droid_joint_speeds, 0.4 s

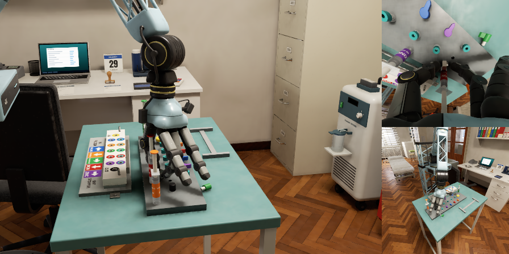R joints 25 37 -11 109 2 35 27, 558 -373 51, -7 -7 -100, 46 -89 3, 23, tips 0 -24 176, 30 122 160, 0 22 178, -30 125 157. Torso joints 520. Camera 395 -1228 466, 25 91 -34, 96 -27 -1

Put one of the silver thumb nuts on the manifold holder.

[0.01, 0.02, 0.00, 0.02, 0.00, -0.04, -0.01, 0.85, 0.000, 0.000, 0.000, 0.000, 0.000, 0.000, 0.000, 0.000, 0.000, 0.000, 0.000, 0.000, 0.000]
